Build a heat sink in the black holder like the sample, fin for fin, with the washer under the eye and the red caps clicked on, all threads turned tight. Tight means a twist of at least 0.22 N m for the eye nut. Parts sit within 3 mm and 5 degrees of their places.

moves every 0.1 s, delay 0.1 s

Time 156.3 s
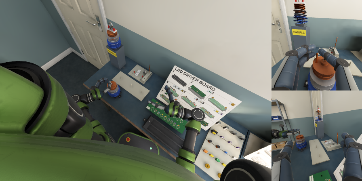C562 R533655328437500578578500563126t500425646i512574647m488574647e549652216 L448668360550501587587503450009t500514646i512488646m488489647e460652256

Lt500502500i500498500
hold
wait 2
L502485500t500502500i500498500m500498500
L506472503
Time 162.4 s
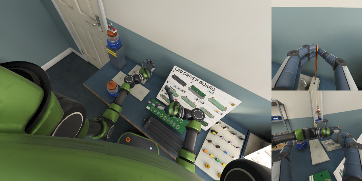C562 R533655328437500578578500563126t500425646i512574647m488574647e549652216 L525662401539500592592501461002t500510645i512491647m488492647e455653277

L469463478500503499500
L458475471500504500500
L452482467501504500500
L450486466501504500500
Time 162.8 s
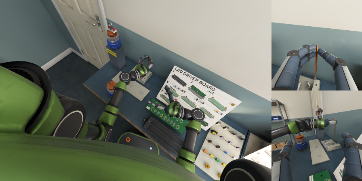C562 R533655328437500578578500563126t500425646i512574647m488574647e549652216 L518649396541500591591500459002t500510645i512491647m488492647e452653270

L449488465501504500500
L449489465500504500500
L449489465500505500500
L449489465500505499500
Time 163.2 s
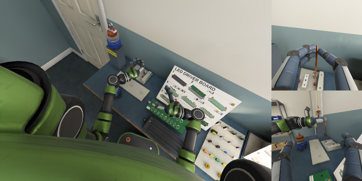C562 R533655328437500578578500563126t500425646i512574647m488574647e549652216 L503645386545500589589500455002t500510645i512491647m488492647e449653259

L449489464501505499500
L449489464501504499500
L449488464501504500500
L450488465501504500500
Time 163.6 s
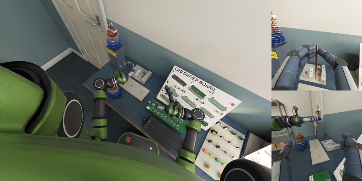C562 R533655328437500578578500563126t500425646i512574647m488574647e549652216 L487642375550500587587500450002t500510645i512491647m488492647e452652250

L450489465501504500500
L450489466500505500500
L452490467500504500500
L457490471500504500500
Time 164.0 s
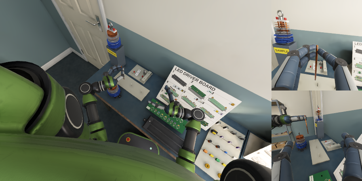C562 R533655328437500578578500563126t500425646i512574647m488574647e549652216 L472639364554500584584500446002t500510645i512491647m488492647e459651247

L464492475
L476494483501502500500
hold
L494498496
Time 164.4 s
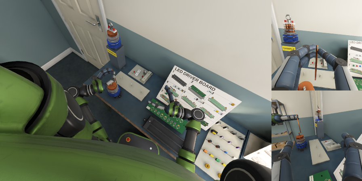C562 R533655328437500578578500563126t500425646i512574647m488574647e549652216 L461637356556501583583500444002t500510645i512491647m488492647e463651250

hold
hold
hold
L497508496501500501500
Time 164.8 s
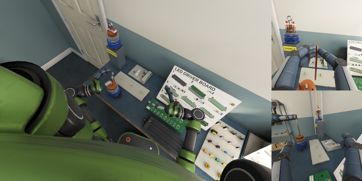C562 R533655328437500578578500563126t500425646i512574647m488574647e549652216 L459636355557500582582501443002t500510645i512491647m488492647e463651251

L494515493502500502500
L493521492502500502500
L493521493502500502500
L496519495
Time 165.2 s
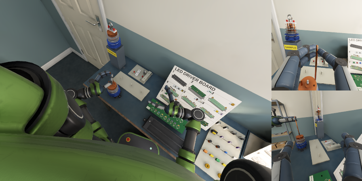C562 R533655328437500578578500563126t500425646i512574647m488574647e549652216 L458641354557500582582503443002t500510645i512491647m488492647e464651250

L497515497
L499511498
L500508499
L500507499
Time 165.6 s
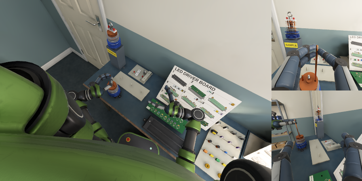C562 R533655328437500578578500563126t500425646i512574647m488574647e549652216 L457645353557499582582504443002t500510645i512491647m488492647e465651250

L500505499
hold
hold
hold
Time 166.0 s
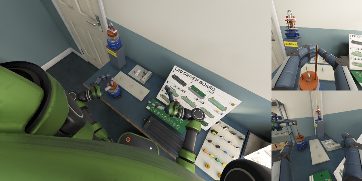C562 R533655328437500578578500563126t500425646i512574647m488574647e549652216 L457647353557499582582504443002t500510645i512491647m488492647e465651250

L500500499
hold
Lt500494497i500506497
L500500499
L500502499
L499504499
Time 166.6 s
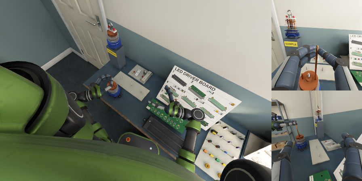C562 R533655328437500578578500563126t500425646i512574647m488574647e549652216 L457647353557500582582504443002t500510645i512491646m488492647e465651250

L499507499
L499509499
L500513499
L500516499
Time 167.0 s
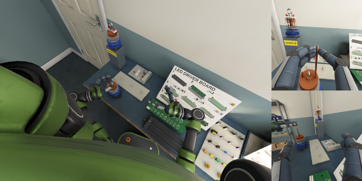C562 R533655328437500578578500563126t500425646i512574647m488574647e549652216 L457649353557500582582504443002t500511645i512491646m488492647e465651250

L500519499
L500520499
L500520499
L500520499
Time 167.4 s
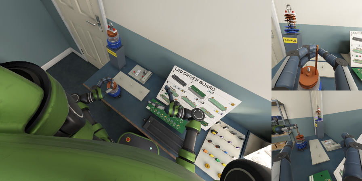C562 R533655328437500578578500563126t500425646i512574647m488574647e549652216 L457655353557499582582504443002t500511645i512491646m488492647e465651250

L500520499
L500520499
L500519499
L500517499
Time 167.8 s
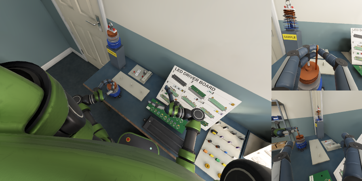C562 R533655328437500578578500563126t500425646i512574647m488574647e549652216 L457662353557499582582504443002t500511645i512491646m488492647e464651250

L500512499
hold
hold
hold
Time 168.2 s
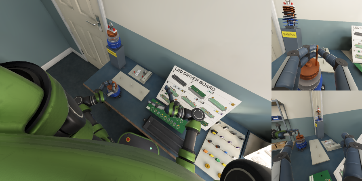C562 R533655328437500578578500563126t500425646i512574647m488574647e549652216 L457665353557499582582504443002t500511645i512491646m488492647e464651251

hold
Lt500495499i500503499m500505498
Lt500498500i500501500m500502500
Lt500501500i500499500m500499500
Lt500502500i500498500m500498500
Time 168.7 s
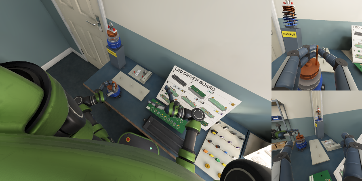C562 R533655328437500578578500563126t500425646i512574647m488574647e549652216 L457665353557500582582504443003t500511646i512491646m488492647e464651251

Lt500503499i500497499m500497499
Lt500504500i500496500m500496500
Lt500504500i500495500m500493500
hold
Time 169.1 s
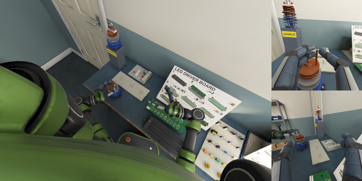C562 R533655328437500578578500563126t500425646i512574647m488574647e549652216 L457665353557500582582504443009t500514645i512488646m488489647e464651251

Lm500497499
hold
hold
hold
L497489510496498501500t500503500i500497500m500497500
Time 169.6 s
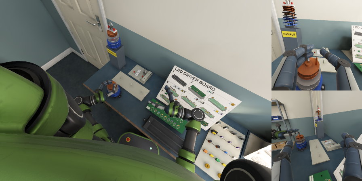C562 R533655328437500578578500563126t500425646i512574647m488574647e549652216 L457665353557500582582504443016t500517646i512484646m488484646e464651251

L494479522492496502500
L492472539486491504500
L493473552480487506500
L502480558476483507500m500499500
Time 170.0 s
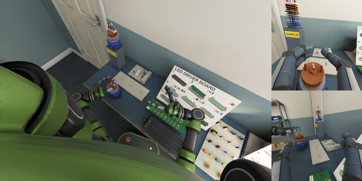C562 R533655328437500578578500563126t500425646i512574647m488574647e549652217 L455660360553509585585501447021t500520646i512482646m488482646e462651252

L513488559472482508500
L530499553469488508500
L544508546466497509500
L554517541464504509500
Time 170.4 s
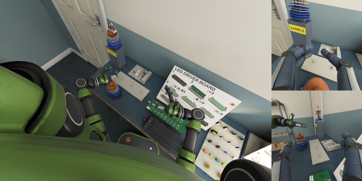C562 R533655328437500578578500563126t500425646i512574647m488574647e549652216 L459658378538538584592495461022t500520646i512481646m488481646e455653258

L559525539464507511500
L559531539465507512500
L558534540467506514500
L556535541469505516500
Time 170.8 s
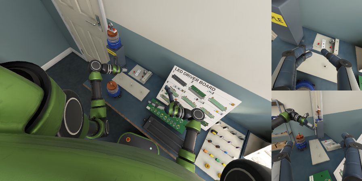C562 R533655328437500578578500563126t500425646i512574647m488574647e549652216 L476667390536570561590489459022t500520646i512481646m488481646e449653277

L555536542472503517500
L553537542475502518500
L550537540476501519500
L541535529476505520500
